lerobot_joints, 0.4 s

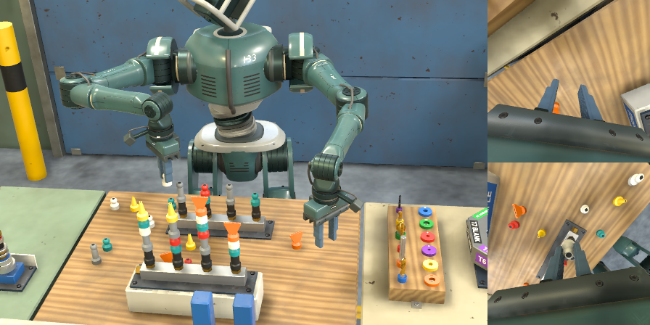R joints 99 40 -90 103 -83 94 -63, 449 -157 186, 0 -1 -100, -81 -59 1, 18. L joints 89 26 -94 45 -87 86 -119, 628 266 105, 0 -1 -100, 67 -74 1, 36. Torso joints 440. Base. Camera 2057 207 1179, -86 -8 -51, -6 100 -6
{"right_j1.pos": 98.5, "right_j2.pos": 40.2, "right_j3.pos": -90.2, "right_j4.pos": 103.3, "right_j5.pos": -82.6, "right_j6.pos": 94.1, "right_j7.pos": -63.0, "right_grip.pos": 16, "left_j1.pos": 89.2, "left_j2.pos": 25.7, "left_j3.pos": -93.7, "left_j4.pos": 44.8, "left_j5.pos": -87.4, "left_j6.pos": 86.4, "left_j7.pos": -118.7, "left_grip.pos": 32, "t1.pos": 440.1, "forward.pos": 0.0, "left.pos": 0.0, "turn_left.pos": 0.0}

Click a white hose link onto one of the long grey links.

{"right_j1.pos": 100.1, "right_j2.pos": 37.0, "right_j3.pos": -89.1, "right_j4.pos": 105.7, "right_j5.pos": -80.2, "right_j6.pos": 95.0, "right_j7.pos": -57.2, "right_grip.pos": 14, "left_j1.pos": 89.3, "left_j2.pos": 25.8, "left_j3.pos": -93.7, "left_j4.pos": 44.9, "left_j5.pos": -87.4, "left_j6.pos": 86.4, "left_j7.pos": -118.7, "left_grip.pos": 32, "t1.pos": 439.8, "forward.pos": 0.0, "left.pos": 0.1, "turn_left.pos": 0.0}
